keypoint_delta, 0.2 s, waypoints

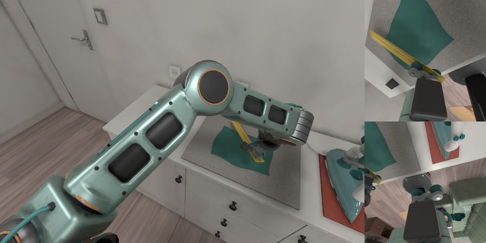R 465 402 245, 0 100 0, 89 0 -47, 40. L 281 536 390, -1 96 28, 3 28 -96, 40. Camera 647, 0 69 73, 100 0 0

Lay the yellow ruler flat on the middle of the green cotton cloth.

R499500500 L461500495501501502534499498
